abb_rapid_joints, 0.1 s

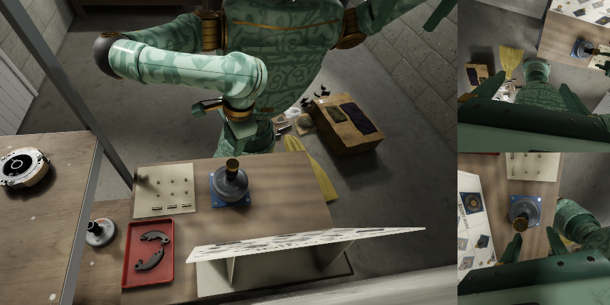R joints 116 47 -90 113 -116 119 100, 444 -200 1056, 0 -1 -100, -96 -28 0, 50. L joints 161 28 -103 86 -93 141 -173, 373 139 1322, 3 -1 -100, 0 -100 1, 110. Torso joints 280. Base. Camera 781 -286 1527, -55 12 -83, 14 99 6
T_ROB_R: MoveAbsJ [116.2,47.1,-90.1,113.2,-115.8,119.4,100.2], vmax, fine, tool0;
T_ROB_R: g_MoveTo 50.0;
T_ROB_L: MoveAbsJ [160.8,27.8,-102.9,85.7,-92.5,140.5,-173.0], vmax, fine, tool0;
T_ROB_L: g_MoveTo 110.0;
Set_torso [280.1];
Set_base [0.0,0.0,0.0];

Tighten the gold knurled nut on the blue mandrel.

T_ROB_R: MoveAbsJ [118.0,48.7,-88.3,117.7,-114.0,121.8,102.3], vmax, fine, tool0;
